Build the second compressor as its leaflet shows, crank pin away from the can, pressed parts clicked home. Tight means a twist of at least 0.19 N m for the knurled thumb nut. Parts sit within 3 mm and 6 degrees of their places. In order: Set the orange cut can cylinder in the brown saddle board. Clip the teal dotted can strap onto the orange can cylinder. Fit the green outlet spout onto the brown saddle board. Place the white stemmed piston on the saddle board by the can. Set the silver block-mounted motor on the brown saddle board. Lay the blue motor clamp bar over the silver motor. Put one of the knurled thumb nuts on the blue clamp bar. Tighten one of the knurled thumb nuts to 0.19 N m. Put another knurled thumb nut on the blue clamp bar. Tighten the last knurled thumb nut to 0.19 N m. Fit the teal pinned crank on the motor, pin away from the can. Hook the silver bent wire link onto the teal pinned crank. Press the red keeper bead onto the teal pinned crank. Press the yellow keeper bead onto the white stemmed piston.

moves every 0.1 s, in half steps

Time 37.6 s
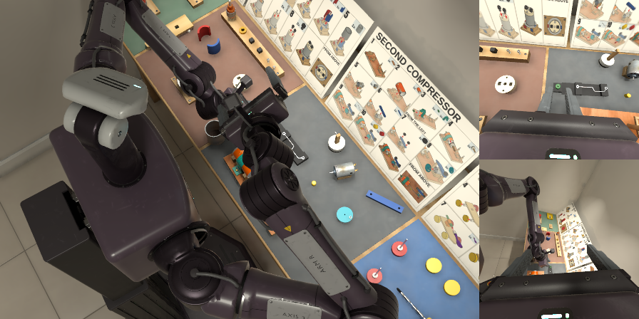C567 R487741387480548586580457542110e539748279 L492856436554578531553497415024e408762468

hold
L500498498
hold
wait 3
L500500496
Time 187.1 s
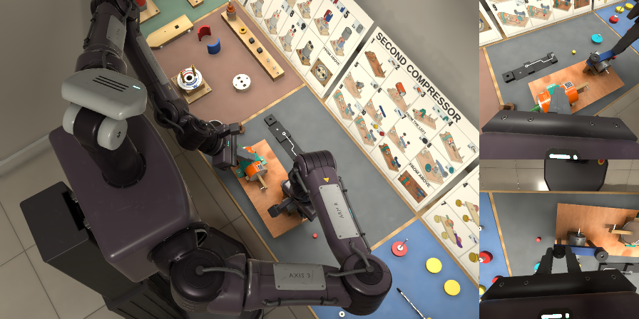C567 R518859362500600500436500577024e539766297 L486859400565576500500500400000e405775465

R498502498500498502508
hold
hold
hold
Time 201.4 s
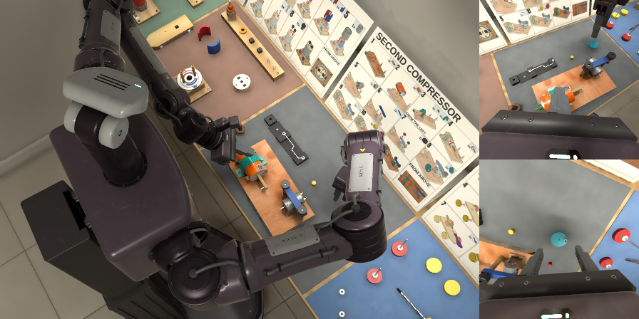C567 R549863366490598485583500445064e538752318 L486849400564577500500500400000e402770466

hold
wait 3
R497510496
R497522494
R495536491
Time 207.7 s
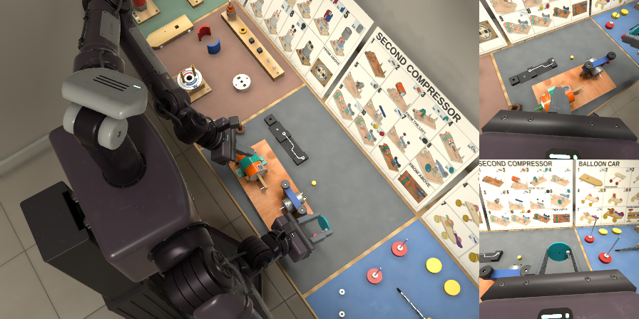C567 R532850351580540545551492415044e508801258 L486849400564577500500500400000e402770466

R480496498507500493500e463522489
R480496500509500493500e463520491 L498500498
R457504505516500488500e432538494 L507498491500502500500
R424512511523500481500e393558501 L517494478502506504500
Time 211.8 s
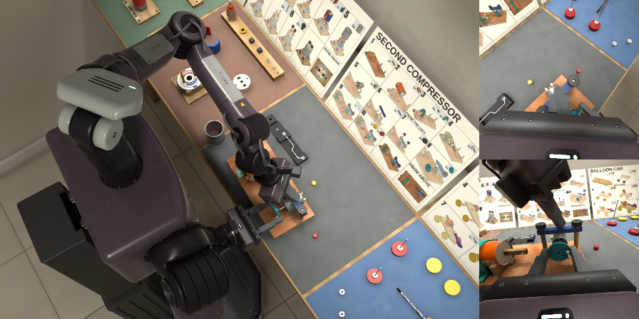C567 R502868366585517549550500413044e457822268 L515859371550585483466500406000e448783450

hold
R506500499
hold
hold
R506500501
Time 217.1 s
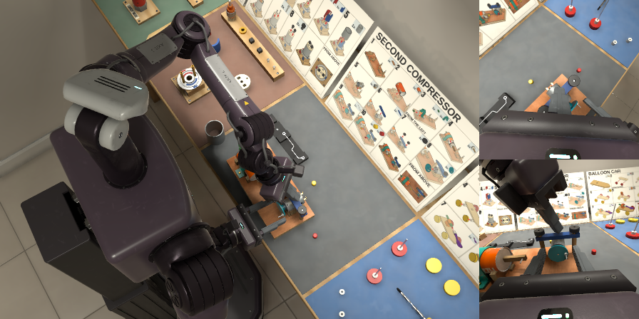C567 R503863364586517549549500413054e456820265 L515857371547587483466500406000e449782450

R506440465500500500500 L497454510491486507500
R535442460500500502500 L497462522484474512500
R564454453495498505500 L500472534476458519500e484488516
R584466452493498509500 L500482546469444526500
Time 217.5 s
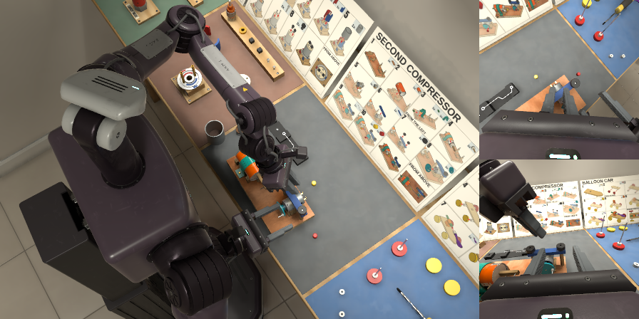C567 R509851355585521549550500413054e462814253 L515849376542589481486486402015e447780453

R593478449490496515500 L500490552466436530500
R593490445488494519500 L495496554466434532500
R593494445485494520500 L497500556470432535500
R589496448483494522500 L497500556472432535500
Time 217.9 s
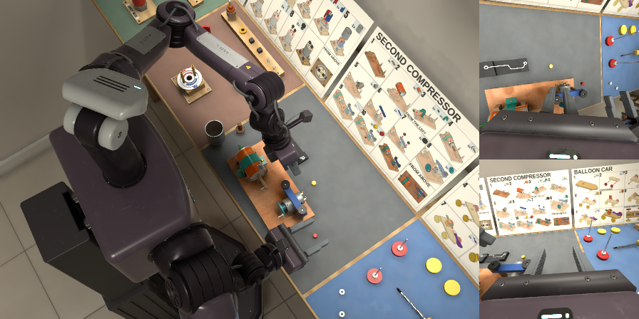C567 R531847344579536550554499416054e481799239 L515847388530592477541465415015e441780456

R574496455480492528500 L497500554476434533500
R561496461478490532500 L496500552478438534500
R546496469478490532500 L496500546482442530500e503480506
R533496476480492530500 L497502544486446529500e509470507
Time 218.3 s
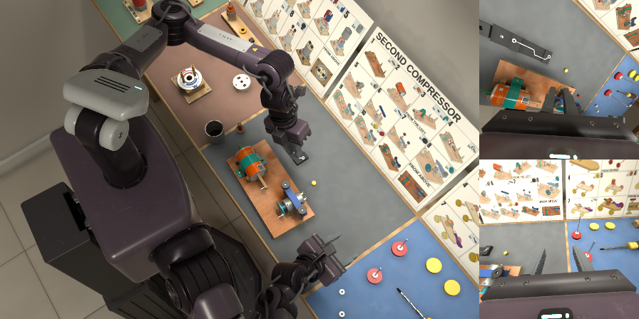C567 R546847335565560547560499420054e501770232 L515847399519594472582469452015e439778458

R523498477480492528500 L496500546486446529500e509468507
R515498480483494524500 L496500550486440535500e513464506
R510498483488496519500 L497500554487432539500e522454503
L497512556491430541500e524450499
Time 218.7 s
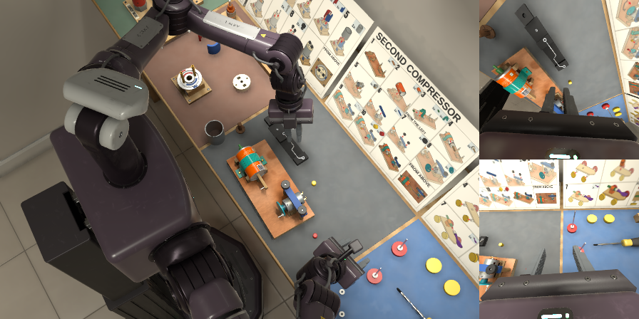C567 R551846331551575542563500423054e506757233 L514848410508595469600491498015e442770459

R498502498498498504500 L497526556493432539500e531468492
R496500500 L498542550496438536500e526496485
L497550544498446532500
L496546532499462524500
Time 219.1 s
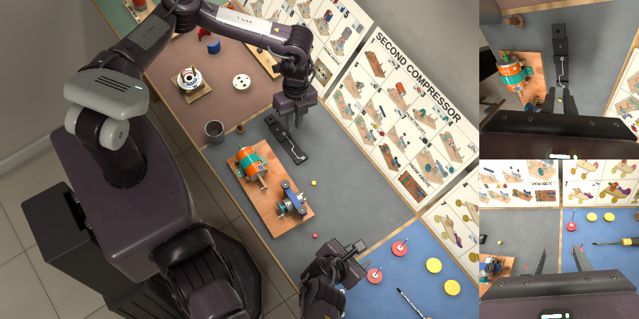C567 R551846331549577541564500423054e506756233 L515856422496594466587520545015e448767457

L496534520500476514500e524504485
L495518509501488506500
hold
hold
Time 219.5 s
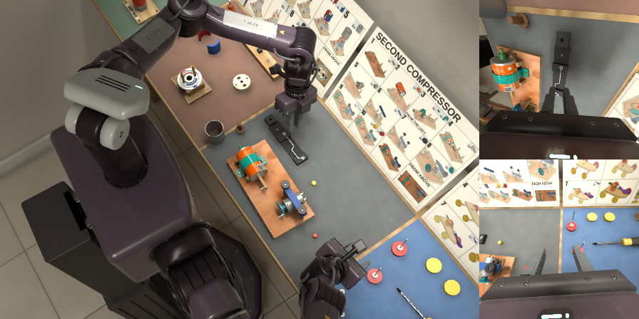C567 R551846331549577541564500423054e506756233 L514861424494594465580526554015e450768455

hold
hold
hold
R496498502
R492496501 L498500502
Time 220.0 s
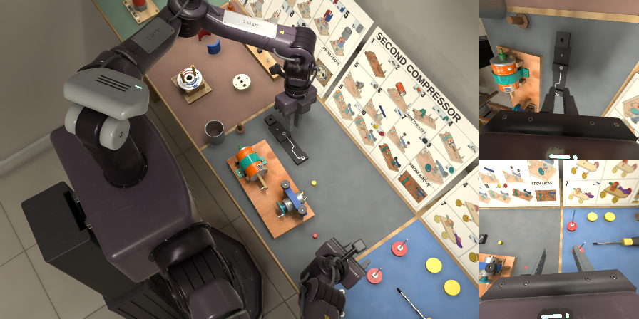C567 R551846331549577541564500423054e506757233 L514861424494594465580525554015e450768455

hold
hold
L496498500
hold
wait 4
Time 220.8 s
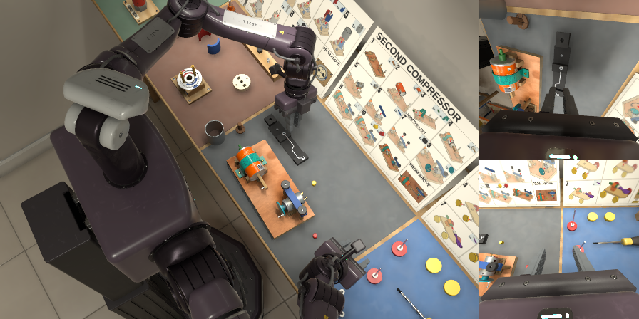C567 R550846331549577541564500423054e506756233 L514861424494594465580525554015e450768455

L496510498
L495522491498500500500
L494534485
L494542481
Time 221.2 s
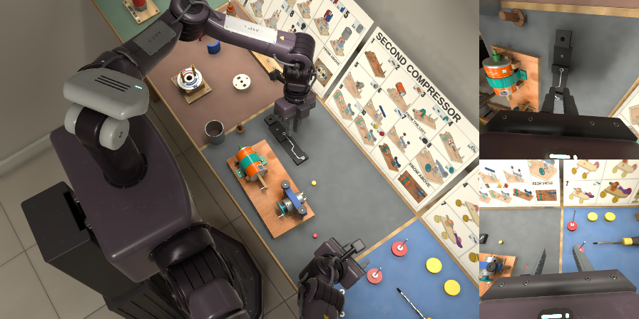C567 R550846331549577541564500423054e506756233 L514867422494593465580526554015e450770454

L494544483
L495538487
L497530492
L497524494
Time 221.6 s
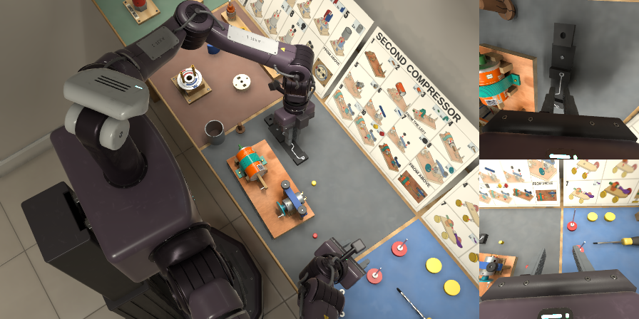C567 R550846331549577541564500423054e506756233 L513875420494593465580526554015e452775452

L496516498
L496508500
L496504500
hold
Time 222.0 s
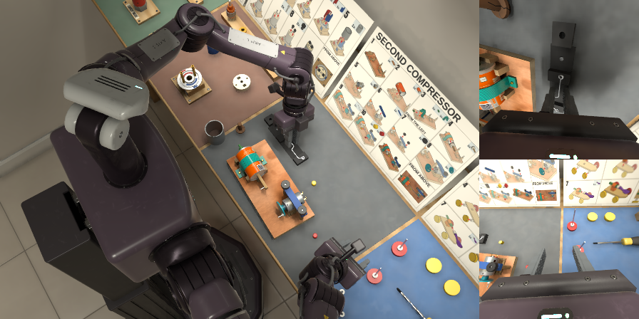C567 R550846331549577541564500423054e506756233 L513877419494593465580526554015e452776451

hold
L498498500498500500485
hold
hold
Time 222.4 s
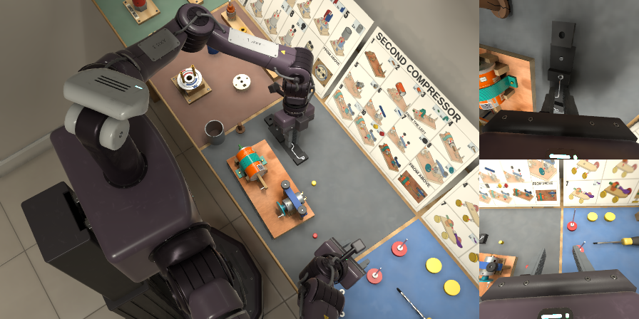C567 R550846331549577541564500423054e506756233 L513877419494593464580526554015e452777451

hold
hold
hold
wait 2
L496492500
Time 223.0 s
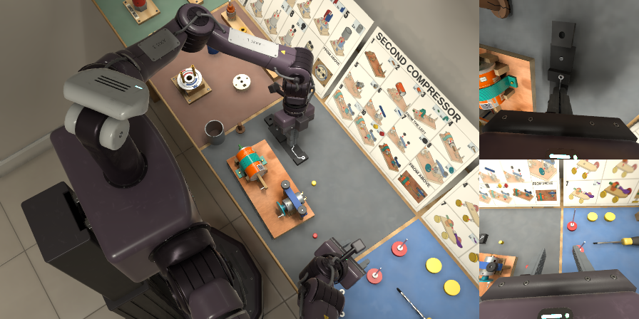C567 R550846331549577541564500423054e506756233 L513877419494593464580526554001e452777451

L496482500
L496464498502502496500
L493444491503502490500
L490422481504500482500e453464541
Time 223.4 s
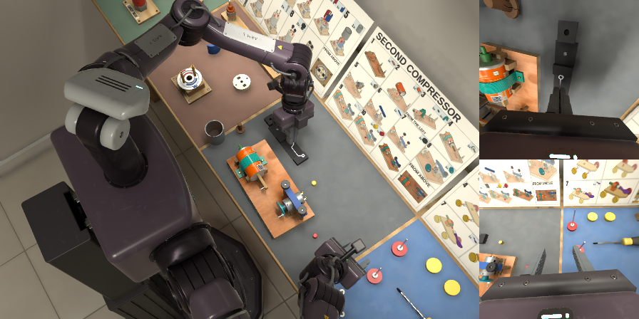C567 R550846331549577541564500423054e506756233 L513870418497594465582523553001e448773455

L485412474507500475500
L484412466510502467500
L481424457515502461500
L478448447518504454500
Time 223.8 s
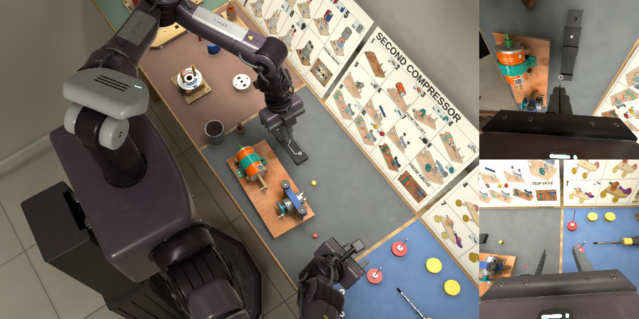C567 R550846331549577541564500423054e506756233 L510851411520594474584497554001e433767464

L475468439522504448500
L472482432525502445500
L474488434527502445500e462532501
L480494453521500460500e476530497
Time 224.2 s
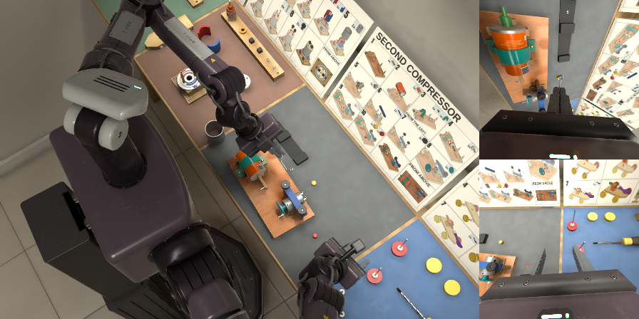C567 R550846331549577541564500423054e506757233 L505847398552585488578459548001e422771466

L485496474513500477500e480526496
L490498483508500485500e482522496
L492498483508500485500e489520495
L492496481510500485500
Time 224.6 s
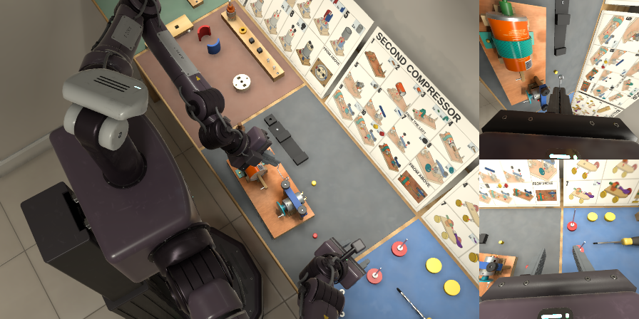C567 R550846331549577541564500423054e506757233 L503846391567574497568440543001e419776465

L490496481508500485500
L492494479508500483500
L492496485510498485500
L493498491507498489500e557510481
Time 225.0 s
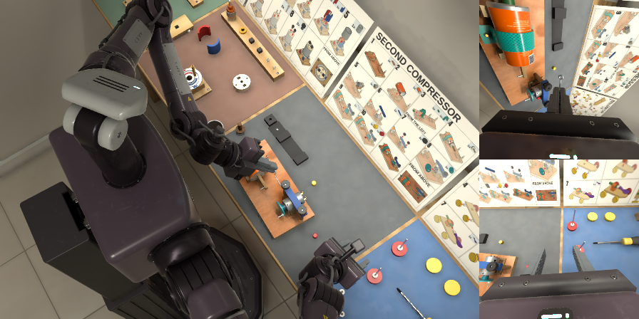C567 R550846331549577541564500423054e506757233 L501845387575566502561431538001e428777462

L495500491505498491500e547516480
L493502493505498491500e549518476
L495500493505498491500
L495500491505498493500
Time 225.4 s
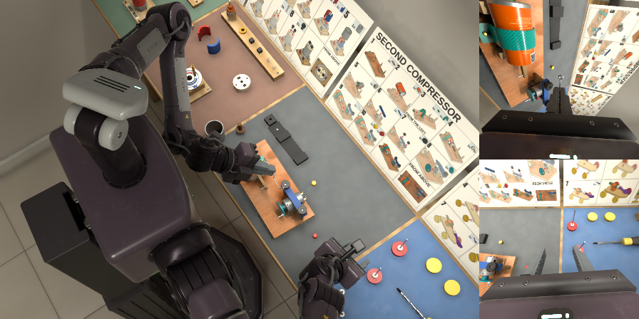C567 R550846331549577541564500423054e506757233 L500846385579562505556425536001e439781457

L493500491505498493500
L493498473501502492500e490564469
L496498467499502492500e416600476
L493500495505498491500e370602478
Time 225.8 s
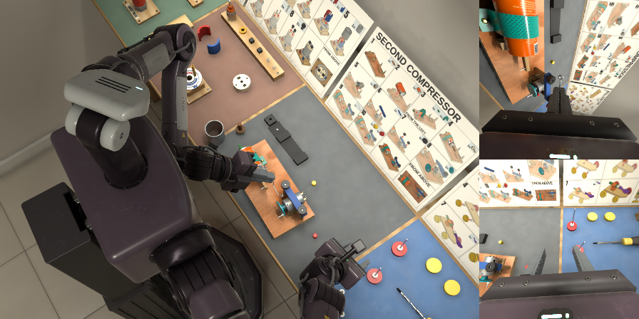C567 R550846331549577541564500423054e506757233 L499846380582558505553422535001e436795450

L488502517511496491500e384574476
L490504513511496491500e438542476
L496502500507498491500e481526477
L495508487507498489500e484532468
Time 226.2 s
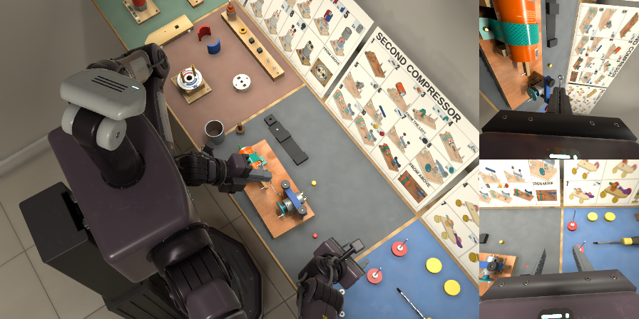C567 R550846331549577541564500423054e506757233 L498846382585552511547417530001e420807445

L487534472515496480500e449560435
L477554461522494470500e427572408
L472568462521494472500e427558406
L478570469517496478500e441538418
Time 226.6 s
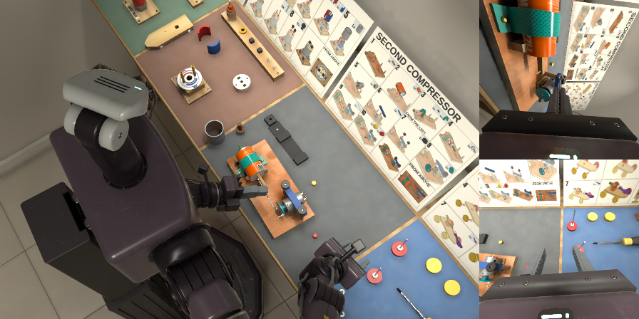C567 R550846331549577541564500423054e506757233 L495855376591536519532408521001e407820427

L486556480512498485500e457524436
L491536489507498491500e473514458
L494516497e487506478
hold
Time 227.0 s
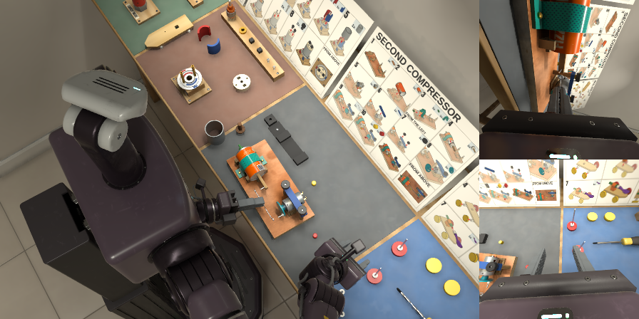C567 R550846331549577541564500423054e506757233 L493866372594525524522403513001e400823417

hold
hold
L498500500
hold
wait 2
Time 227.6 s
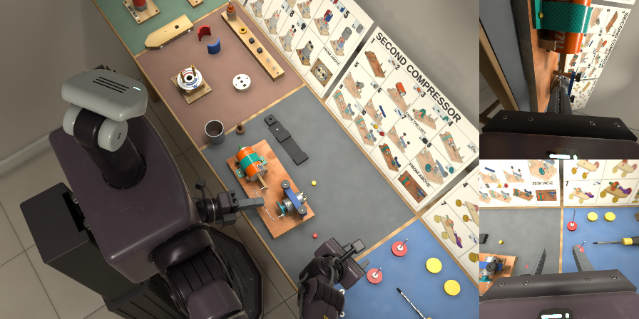C567 R550846331549577541564500423054e506757233 L493866372594525524523404514001e400823417

L500502502500504500500
L502504502500508500500e491496511
L504506502500510498500e488494513
L505508505500510498500
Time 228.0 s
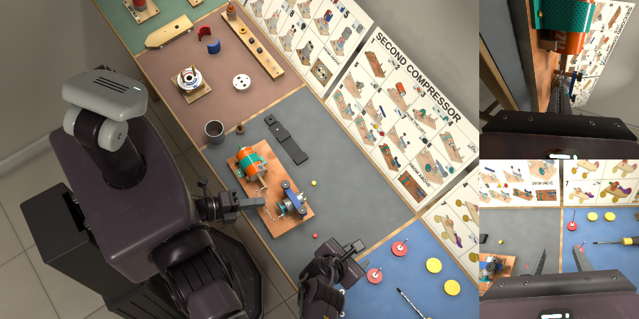C567 R550846331549577541564500423054e506757233 L493867372595525519523403512001e399822419

L507504505500508500500
L504502502
hold
hold
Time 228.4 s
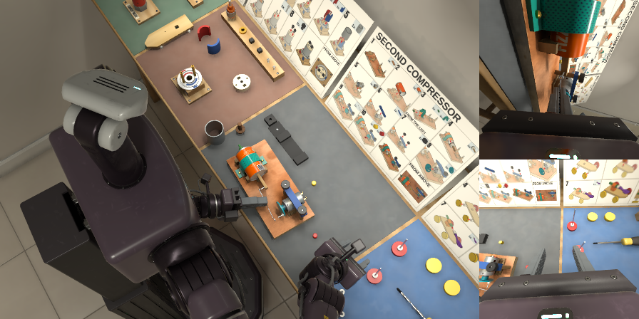C567 R550846331549577541564500423054e506757233 L495868372596525516523403512001e399822422

hold
L502498502
L505498505498500498500
L507500507
L505500507
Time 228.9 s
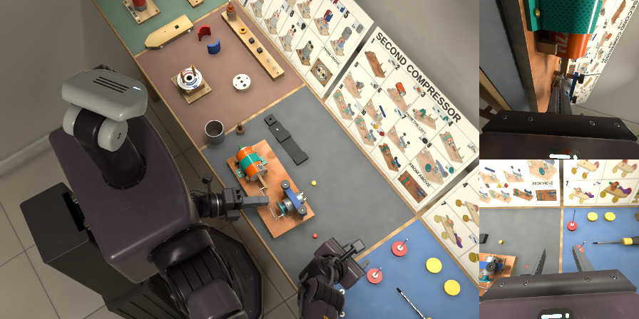C567 R550846331549577541564500423054e506757233 L496868373596524515523403512001e400822422

L502498504
L500498502
L500498502500498500500
L502500504500494500500
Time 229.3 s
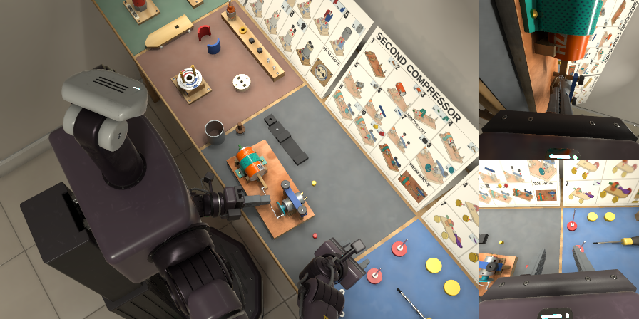C567 R550846331549577541564500423054e506757233 L497868374596524516523403512001e400822422

L502500504500492500500e492506481
L502498502500492500500e487506478
L504498502500492500500e491506477
L503498504500492500500e492506479
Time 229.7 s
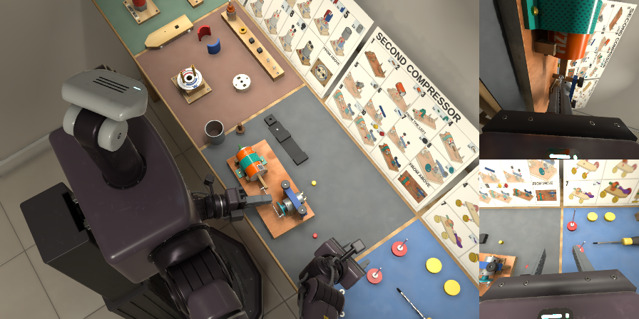C567 R550846331549577541564500423054e506757233 L498868374594525522522403514001e398823417

hold
L500500502
hold
hold
hold
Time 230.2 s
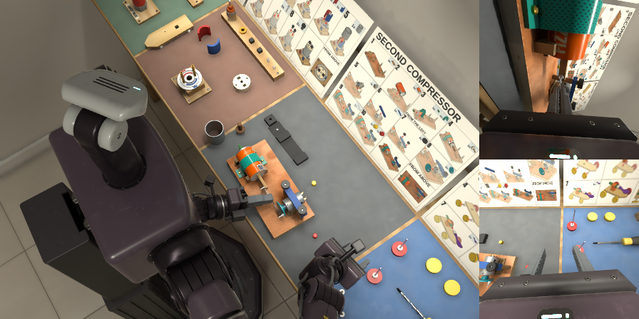C567 R550846331549577541564500423054e506757233 L499868375594525524522403514001e398823416

hold
hold
L498498500500500500512
hold
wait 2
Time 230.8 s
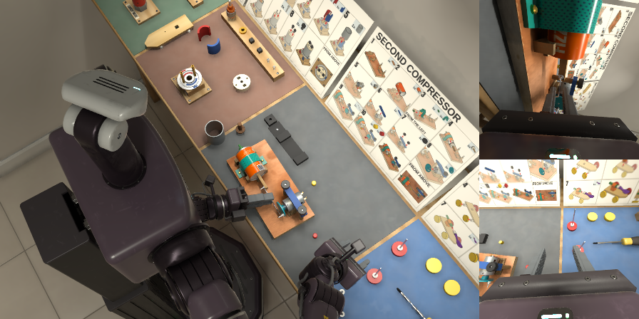C567 R550846331549577541564500423054e506757233 L499868375594525524522403514013e398823416

hold
L496500502
hold
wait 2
R487504506500500498476 L492498499
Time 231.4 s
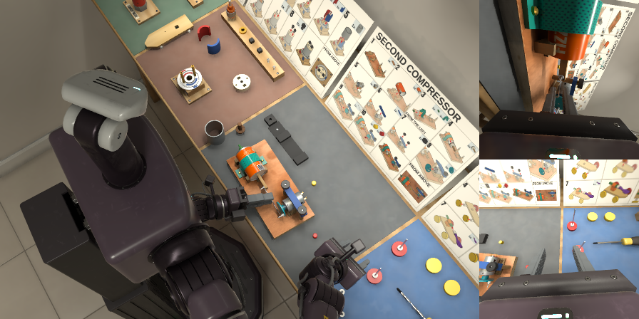C567 R550846331550576541564500423054e506757233 L498868375594525524522403514013e398823416

R474512513502498496500 L486494496e483498494
R455524521504496497500 L474484495e465496490
R438534527505494495500 L466474494e457492493
R425540535507492491500 L465460492506504503500e457488503
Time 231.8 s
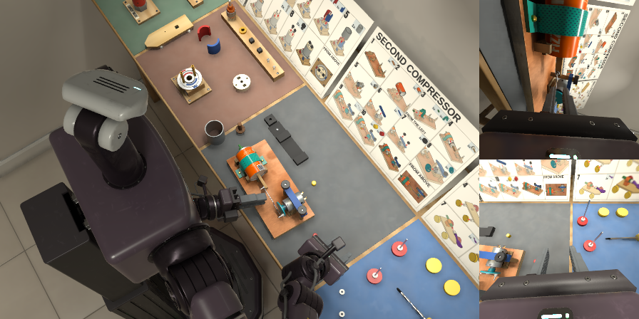C567 R539852336550573546567500426033e504766233 L493864373594525523523404513013e391822414

R417544536509494491500 L469444490511510505487
R423544533507494491500 L483432492521518511500
R434538530505494493500 L501426494532528518500
R453526524505496495500 L517434496542538521500
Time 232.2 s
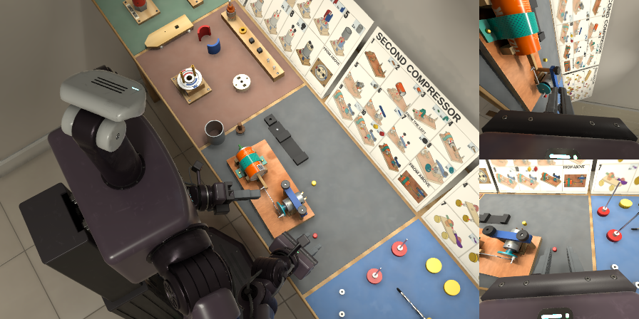C567 R524862343552568551570500429030e493785234 L491849371594532513534406490000e386818422

R470516514 L525450495548546522500
R485508506500498498500 L529470495550552520500
R494502501500498498500 L529486495548554516500
L527496495547556512500
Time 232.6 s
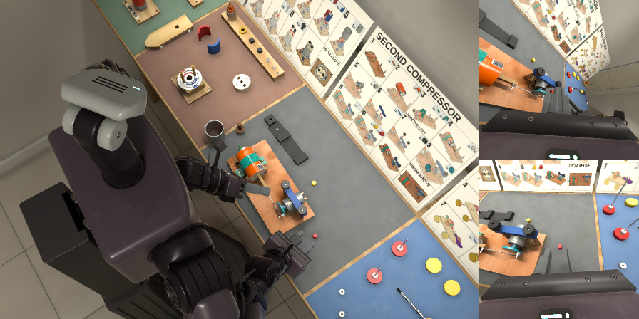C567 R521863344553567553571500430030e490790236 L498843370589545491532425443000e392811437

L527500495547560510500
L527504495546562506500
L525504497542562503500
L524504499540564501500
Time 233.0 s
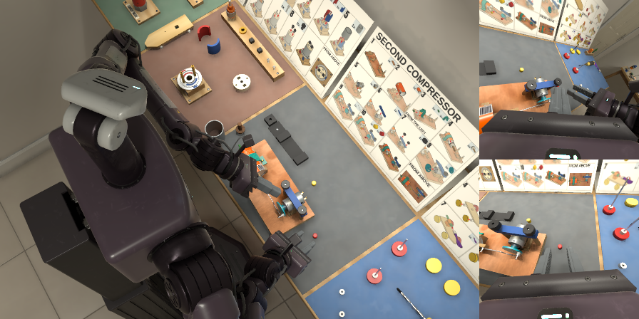C567 R521863344553567553571500430030e490790236 L504844369577555469499452412000e401800452

L522504499539564497500
L523506497535566494500
L525506495531568492500e566466520
L525510497528570487500e567470514
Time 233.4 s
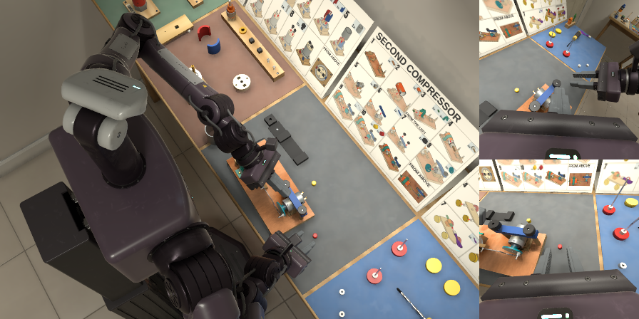C567 R521863344553567553571500430030e490789235 L510845369560562450452478415000e414792458

L523518497526568485500
L521522496520562484500
R498498500 L516522498514554484500
L510518499510540487500
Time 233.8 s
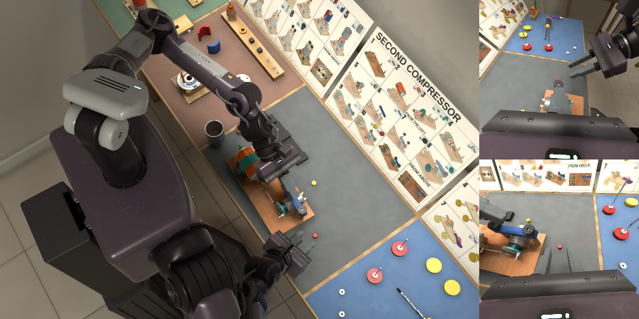C567 R521863344553567553571500430030e490790235 L514850368543564437420495440000e426788458

L506512499507524493500
L502506500502512496500
hold
hold
hold
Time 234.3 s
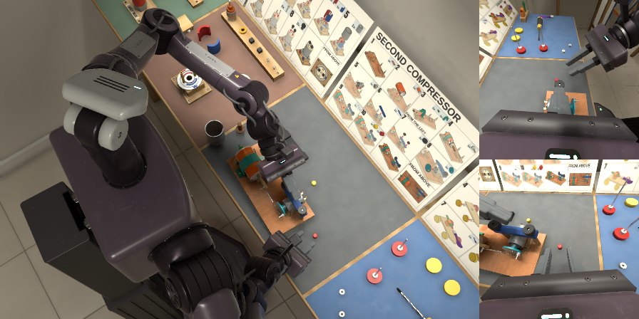C567 R521863344553567553571500430030e490790235 L515852368538564433413500450000e429788457

hold
hold
R503508506
R509518511
R516528518
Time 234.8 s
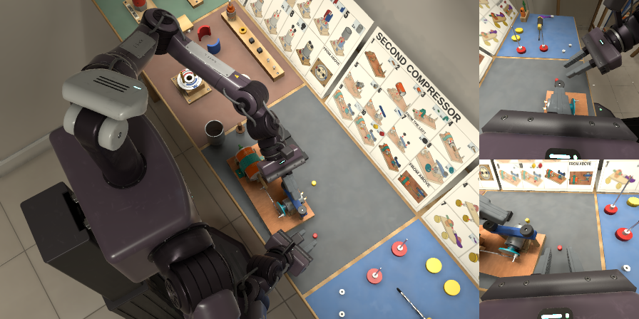C567 R523866346553567553571500430030e489792237 L515852368538564434413500450000e429788457

R520538521
R520538521
R516534516
R509528511
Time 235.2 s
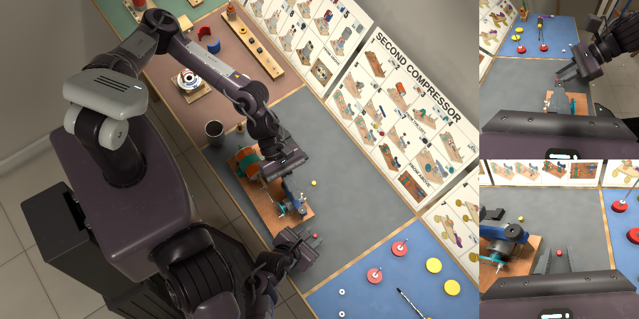C567 R527875350553567553571500429030e488799241 L515852368538564434413500450000e429788457

R505522509
R502514504
R500508502
hold
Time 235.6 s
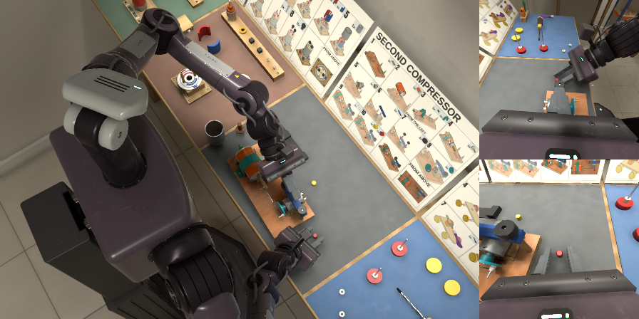C567 R528878351552567553571500430030e488801243 L515852368538564434413500450000e429788457

R500500500
R500498498500502500470
hold
hold
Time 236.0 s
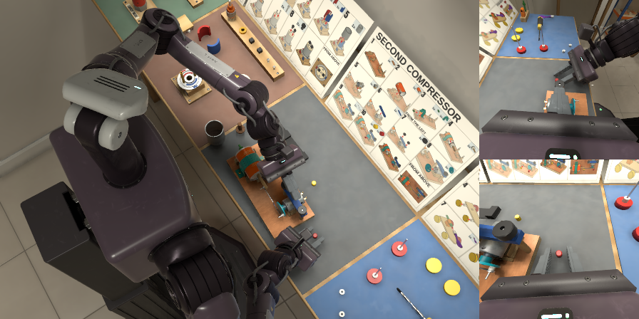C567 R528878351553567552570500429030e488801243 L515852368538564434413500450000e429788457

hold
hold
hold
hold
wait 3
